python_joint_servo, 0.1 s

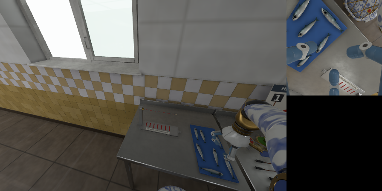R joints 21 -3 -4 113 0 70 -130, 365 -141 1106, 0 0 -100, -27 96 0, 51, tips 0 -40 142, 26 15 133, -26 15 133. Torso joints 533. Base. Camera 26 173 1578, 81 21 -54, 25 -97 0
arm.servo_j([0.359, -0.051, -0.073, 1.965, -0.003, 1.229, -2.273])
arm.gripper.move(0.051)
arm.move_thumb(0.000, -0.040, 0.142)
arm.move_index(0.026, 0.015, 0.133)
arm.move_middle(-0.026, 0.015, 0.133)
torso.move(0.533)
base.move(0.000, 0.000, 0.000)

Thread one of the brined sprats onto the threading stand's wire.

arm.servo_j([0.358, -0.025, -0.079, 2.037, -0.001, 1.131, -2.321])
arm.gripper.move(0.043)
arm.move_thumb(0.000, -0.029, 0.133)
arm.move_index(0.025, 0.015, 0.132)
arm.move_middle(-0.025, 0.015, 0.132)
